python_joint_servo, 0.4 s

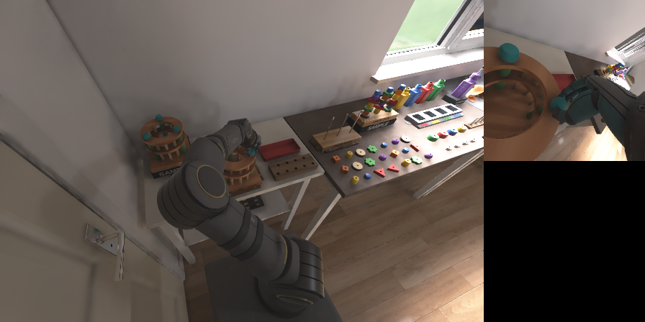R joints -59 46 -76 112 31 32 32, 497 -86 167, -1 3 -100, 55 -83 -3, 19, tips 12 24 104, 20 57 105, 6 55 105. Torso joints 575. Base. Camera 11 133 743, 61 -22 -76, -34 -94 0
arm.servo_j([-1.025, 0.799, -1.318, 1.960, 0.538, 0.561, 0.556])
arm.gripper.move(0.019)
arm.move_thumb(0.012, 0.024, 0.104)
arm.move_index(0.020, 0.057, 0.105)
arm.move_middle(0.006, 0.055, 0.105)
torso.move(0.575)
base.move(0.000, 0.000, 0.000)

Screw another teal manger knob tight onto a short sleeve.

arm.servo_j([-0.818, 1.234, -1.415, 1.439, 0.575, 1.393, 1.499])
arm.gripper.move(0.004)
arm.move_thumb(0.016, 0.036, 0.101)
arm.move_index(0.019, 0.050, 0.104)
arm.move_middle(0.005, 0.050, 0.103)
